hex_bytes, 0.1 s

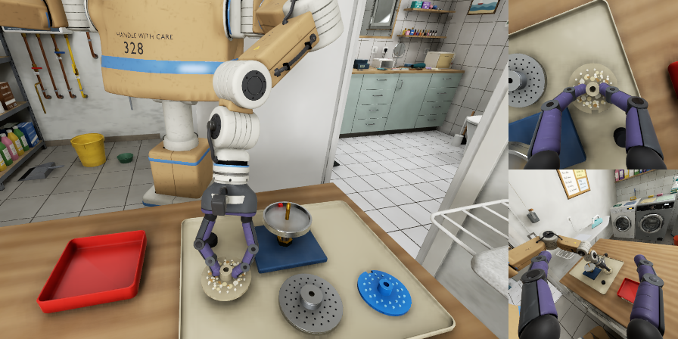R -333 -110 529, 80 21 -57, -60 31 -73, 126, tips 0 -74 146, 0 74 147. L -37 353 299, -3 91 -42, -100 0 8, 15, tips 0 16 146, 0 -17 146. Base. Camera 398, 1 47 88, 100 -3 0

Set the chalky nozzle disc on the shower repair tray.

8008008008008008000008008008008008008007DD7FB835800800800FDC800800800800800800800800800
